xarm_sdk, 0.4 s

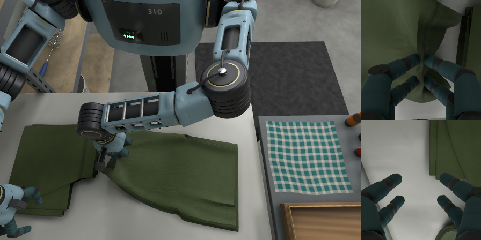R 618 -254 151, 18 1 -98, -98 -2 -19, 50, tips 18 -33 131, 19 33 131, -19 33 131, -19 -33 131. L 408 -72 88, 1 1 -100, -2 -100 -1, 0, tips 18 10 129, 19 -7 130, -19 -9 130, -19 9 130. Base. Camera 598 148 790, -41 -5 -91, -10 99 0
right.set_servo_cartesian([618.3, -253.7, 151.0, -169.3, 0.2, -89.1])
right.set_gripper_position(383)
right.move_thumb(18.4, -33.3, 131.1)
right.move_index(18.6, 33.2, 130.8)
right.move_middle(-18.6, 32.8, 131.2)
right.move_ring(-18.6, -33.2, 130.8)
left.set_servo_cartesian([408.0, -72.3, 87.6, -179.7, -0.3, -1.1])
left.set_gripper_position(3)
left.move_thumb(18.3, 9.5, 128.7)
left.move_index(18.6, -7.0, 129.7)
left.move_middle(-18.6, -9.2, 129.8)
left.move_ring(-18.6, 9.0, 130.2)
base.move(0.0, 0.0, 0.0)

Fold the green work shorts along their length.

right.set_servo_cartesian([618.2, -253.8, 150.9, -169.3, 0.1, -89.1])
right.set_gripper_position(382)
right.move_thumb(18.4, -33.5, 131.1)
right.move_index(18.6, 32.4, 130.4)
right.move_middle(-18.6, 32.9, 131.1)
right.move_ring(-18.6, -33.7, 131.2)
left.set_servo_cartesian([408.0, -73.0, 97.8, -179.9, -0.3, -1.5])
left.set_gripper_position(0)
left.move_thumb(18.2, -14.1, 114.9)
left.move_index(18.6, 29.9, 100.7)
left.move_middle(-18.6, 28.4, 100.9)
left.move_ring(-18.6, -28.7, 100.4)
base.move(0.1, 0.0, 0.0)
